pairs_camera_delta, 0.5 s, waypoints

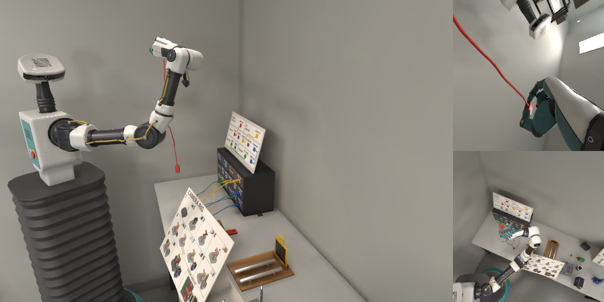R -261 -432 1206, -15 -61 78, -98 2 -17, 8, tips 18 30 107, 19 61 109, 6 45 63, -10 43 56, -22 42 51. Base. Camera 824, -2 -94 -33

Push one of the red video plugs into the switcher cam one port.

position x=+1 y=+0 z=-1 rotation rx=+0.1 ry=+0.0 rz=+0.0 grip=-8 thumb thumb_x=+2 thumb_y=+19 thumb_z=-10 index index_x=+3 index_y=-19 index_z=-12 middle middle_x=+0 middle_y=+0 middle_z=+0 ring ring_x=+0 ring_y=+0 ring_z=+0 little little_x=+1 little_y=+0 little_z=+1 | base forward=+45 left=+38 turn_left=-7.2
